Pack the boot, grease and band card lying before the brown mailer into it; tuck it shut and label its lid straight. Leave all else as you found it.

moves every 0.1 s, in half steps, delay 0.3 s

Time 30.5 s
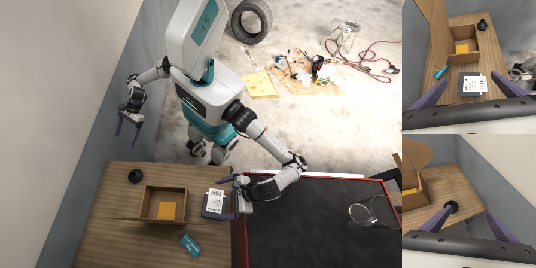C561 R393715356459570441418500557103e394706454 L512711281442581503505500600128e600699317

R523566428492470504500 L485556425500518510500
R520558438493474503500 L485556432500520507500
R519548450496478502500 L486554441498524506500e479444450
R512530469496484502500 L484542457496524502500e475442452
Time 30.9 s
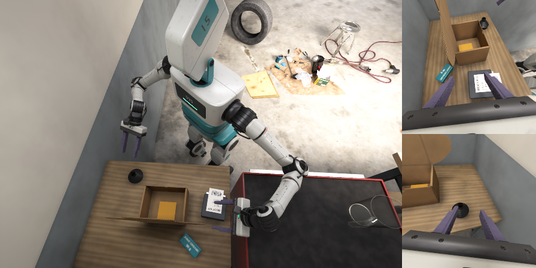C561 R397729341472567431408500538063e398712455 L509722266438577513516497599088e598696312

R504512488 L486528472492520497500e473464463
L484520481491518496500e468496472
L478522482490518493500
L470522481491518489500
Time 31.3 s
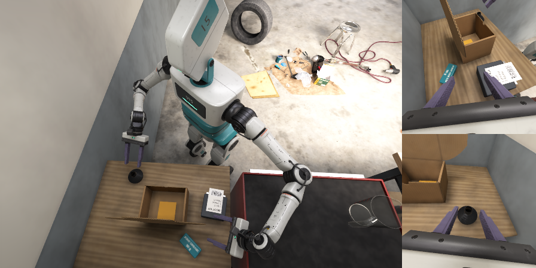C561 R400737332481564426403500525063e401716453 L506732255439576523533498594086e593685301

L465520477488520486500
L453522469487522483500
L446526459487522481500
L438528450485522479500
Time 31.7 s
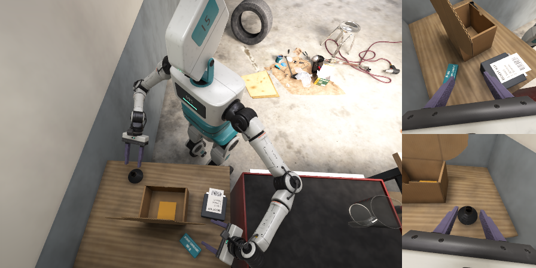C561 R400737332481564426403500525063e401716453 L501737251448581526547502588086e583688294

L438528445485522479500
L448524452488518482500
L463518463492512487500
L481510479495504494500
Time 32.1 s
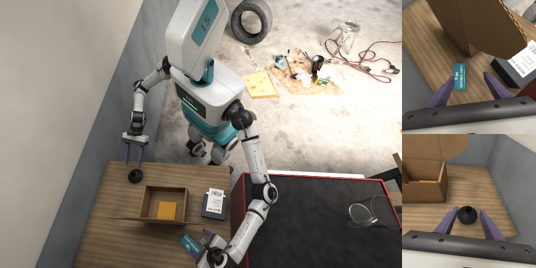C561 R400737332481564426403500525063e401716453 L489743242465590526562502578086e559693286

hold
hold
hold
R495512489 L495516504500500500500
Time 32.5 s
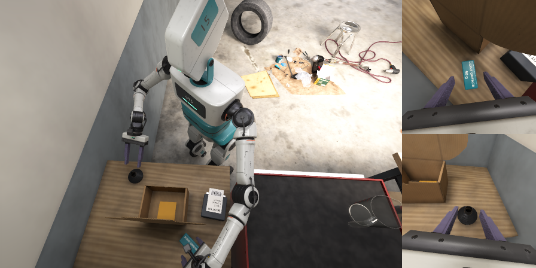C561 R400737332481564426403500525063e401716453 L482746235475594524568499573086e539689282

R494526478 L493532507
R492536467 L490550510
R488542462 L488558513
R490538466 L488552513
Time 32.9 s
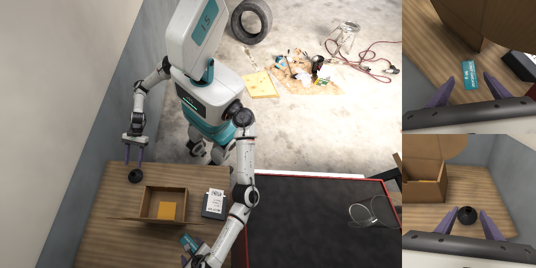C561 R400739331481564426403500525063e401716453 L481748236475594524568500573086e539689282

R493530473 L491540509
R495520484 L495528506
R497510490 L495518504
R500506497 L496508502
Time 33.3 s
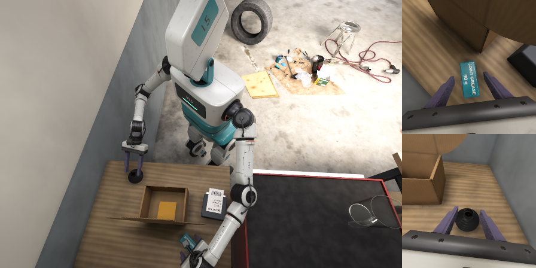C561 R398748323481564426403500525063e403719447 L479760238475594524568500573086e538694284

hold
R501500498
R501498498500500500460 L500500500500500500461
R500500500500500500460
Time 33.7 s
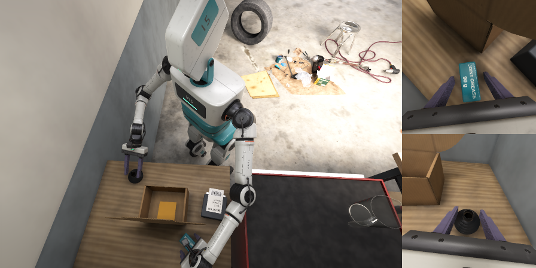C561 R397750321481564426403500525063e404720445 L478763239475594524568500573086e538696285

R500500500500500500460
R499500502500500500460
R500500500500500500481
hold
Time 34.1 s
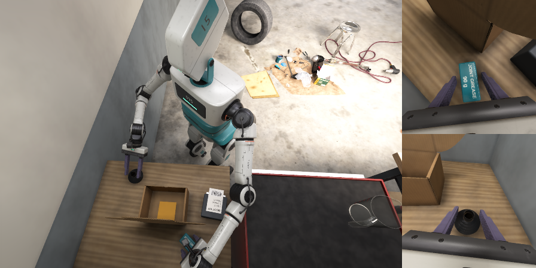C561 R397750321481564426403500525051e404720445 L478763239475594524568500573063e538696285

hold
L500500500500500500496
hold
R500500500500500500492
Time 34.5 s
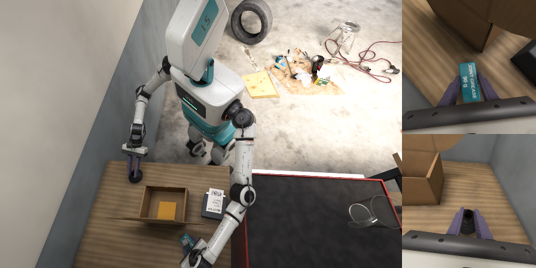C561 R397750321481564426403500525028e404720445 L478763239475594524568500573050e538696285

hold
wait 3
R500484500 L500482500
R500466503501500498500 L500460500500496500500
R498434513501502496500 L502430501500488500500
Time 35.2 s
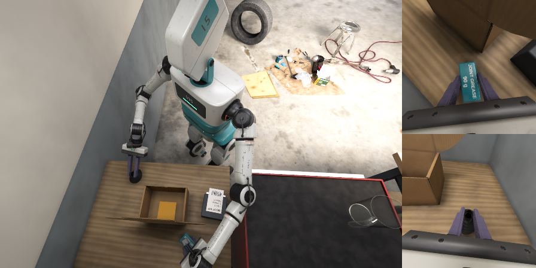C561 R397750321481564426403500525024e404720445 L478763239475594524568500573050e538696285

R497408525502504494500 L502406501500480500500
R496398536502510497506 L503394502502476501500
R495400541500516500500 L503390502502474501500e522480494
R493404544499524504500e477470488 L504390505502474501500e516478495
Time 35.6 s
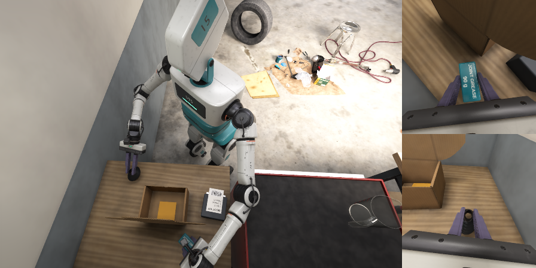C561 R397739323481565426403502526024e402718444 L478752239474594522563500578050e541694284

R493412544499526504500 L507392507503474500500e516468492
R493442530500518503500 L509392509503474500500e524452490
R497474515499510502500 L511392513502474501500e530444489
L515394516502472501500e535442493
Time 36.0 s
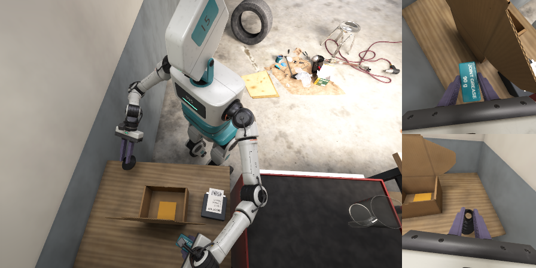C561 R396718332471565430408501539024e397711443 L479728240469594516546500589050e547689282

L519396521502472501500e537442497
L523400529503472500500e534446500
L526406539503470500500e535450503
L531418552503468500500e546462508
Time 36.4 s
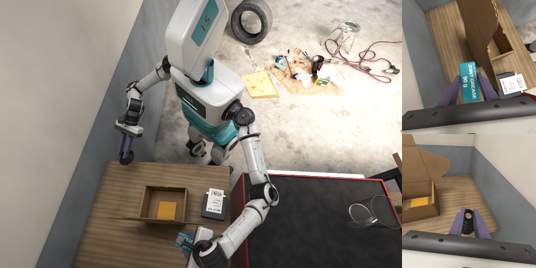C561 R395712335465564431411500545024e395709441 L482704243466594510526499596050e554677280

L534438566502468501500e554470517
R500500500 L524480579502470501500e562486520
L509518586503474500500
L490552579503478500500
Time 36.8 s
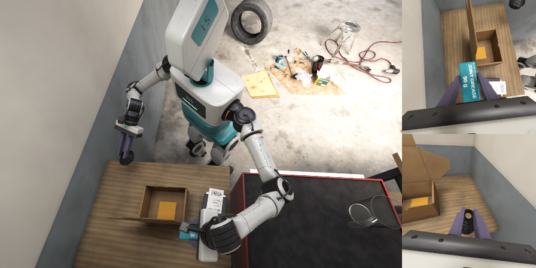C561 R395712335466564431411500545024e395709441 L488685253465594502503499600050e563667281

L471570568503480500500
L454580553503482500500
L442580542500482500500
L432578532500482500500
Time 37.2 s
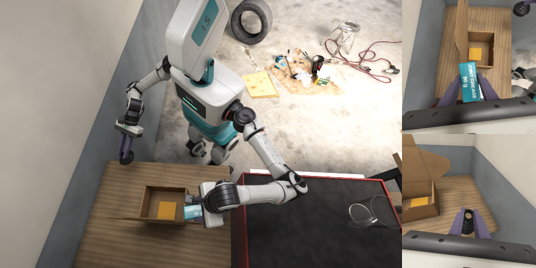C561 R395712335466564431411500545024e395709441 L489690270465594496483499599050e575666286

L424574526500482500500
L419568520498482499500
L416564513497480500500
L411558507499480502500
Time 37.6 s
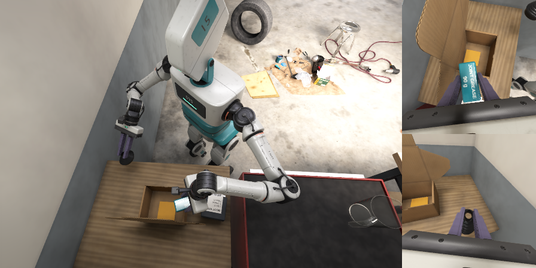C561 R395712335465564431411500545024e395709441 L476708279467594491469498595050e570670284

L410552504499480502500
L423544504497482500500
L440534501497486500500e440508501
L468516499e469504502
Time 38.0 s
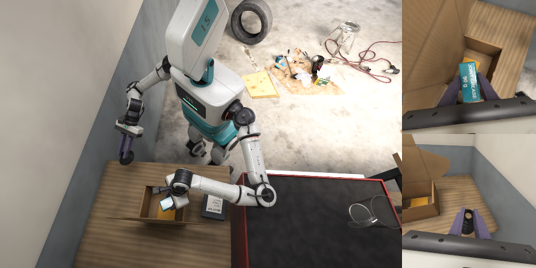C561 R395712335465564431411500545024e395709441 L454723282470594485454499589050e546680280

L491502499e492502501
hold
hold
L500518497
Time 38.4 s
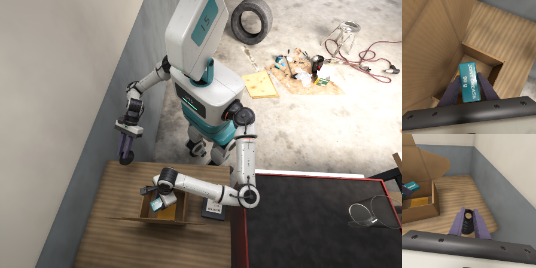C561 R395712335466564431411500545024e395709441 L446728282471594482448500586050e538681280

L501542496
L500564493
L499574492
L500580493
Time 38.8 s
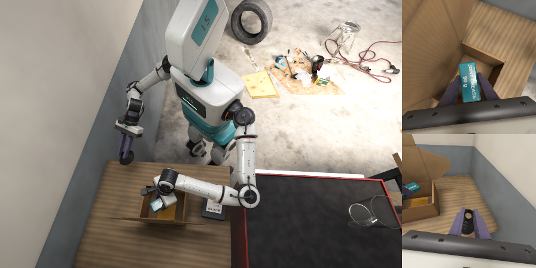C561 R395712335466564431411500545024e395709441 L446731282471594482448500586050e538682281

L500580493
L500570493
L500558493
L500538497
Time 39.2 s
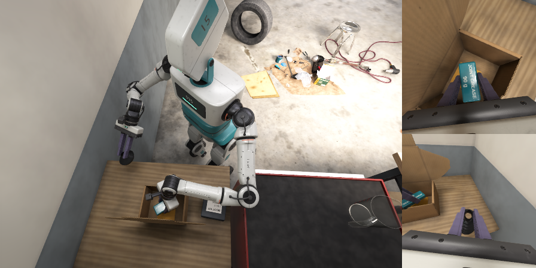C561 R395712335466564431411500545024e395709441 L446748280471594482448500586050e540688282

L500520500500500500512
L500506500
L500502500
hold
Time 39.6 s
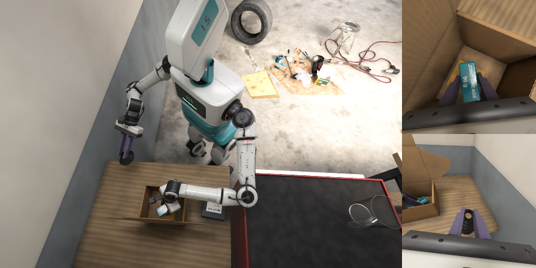C561 R395712335466564431411500545024e395709441 L446759279471594482448500586050e541693284

hold
hold
L502486501
L500468503
L500442507
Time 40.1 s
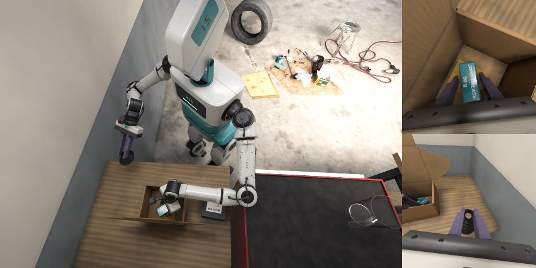C561 R395712335466564431411500545024e395709441 L446759279471594482448500586062e541693284

L500420510
L500408510
L502408511
L500416517500510500500
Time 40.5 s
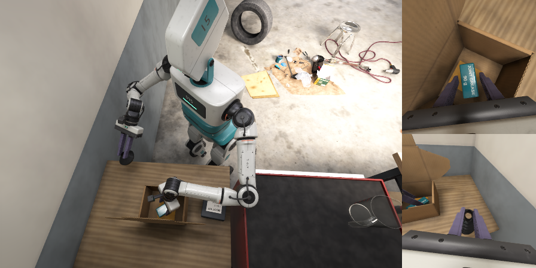C561 R395712335466564431411500545024e395709441 L446750280470594482448500586062e541691283

L497428525500522500500e499466492
L497436535500528500500
L496440546500532503500
L493444557500534503500
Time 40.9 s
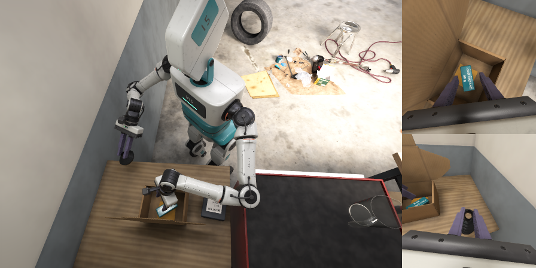C561 R395712335466564431411500545024e395709441 L446731283469594484453500588062e539684281

L493444561499534502500
L492442566499534502500
L492444569502532501500
L494454560502526501500
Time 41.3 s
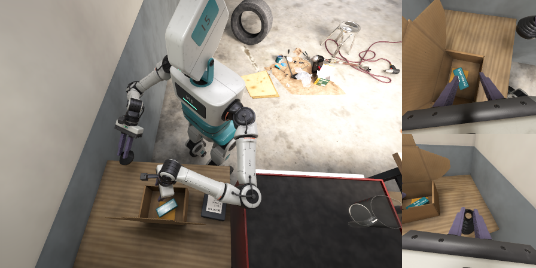C561 R395712335466564431411500545024e395709441 L445717294464593491476500597062e538678280

L496466544500520500500
L498482523
hold
L500500500502500501500
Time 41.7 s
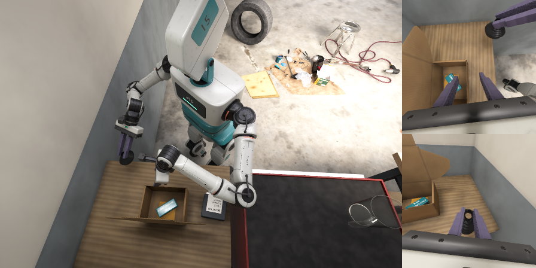C561 R395712335465564431411500545024e395709441 L443706308462593499498500600062e532674280

hold
B500500501
B500500507
B500500518
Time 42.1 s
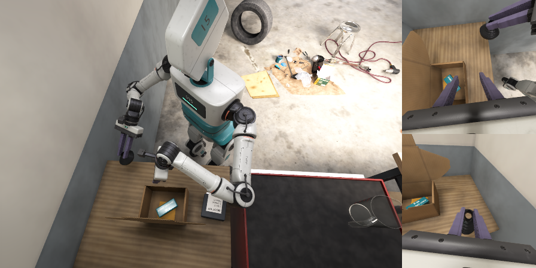C561 R395712335466564431411500545024e395709441 L443705310462593500501500600062e531673280

B500500531
L501500498 B500500543
R502500497 L501500498 B500500554
L503500500 B500500562
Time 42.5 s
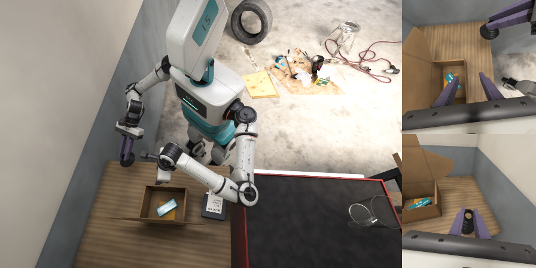C561 R398712331468564430409500542024e394709438 L447705307462593499497500600062e534673281

L503500500 B500500568
B500500572
B500500574
R502498501500498500500 B500500574
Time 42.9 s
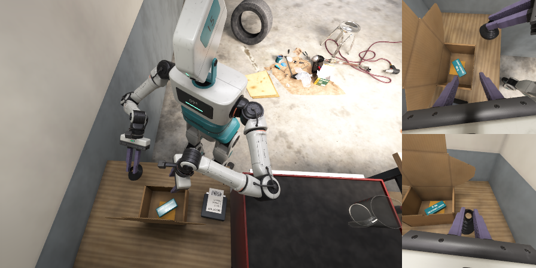C561 R413712313481564426403500525024e391709419 L466705298463593492480500598062e554673286

B500500571
R500498500500500500500 B500500566
B500500558
B500500548
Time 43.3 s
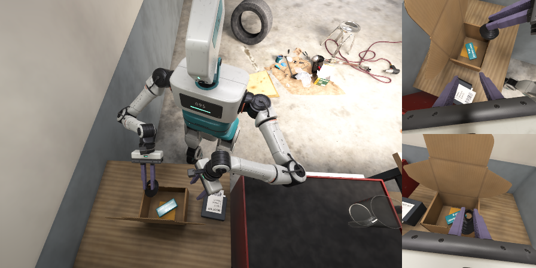C561 R438712293498564423400500502024e392709392 L492705291466593484458500591062e581673299

R499500502 B500500538
B500500526
R497500500 L497500500 B500500513
R494500501 L496500499
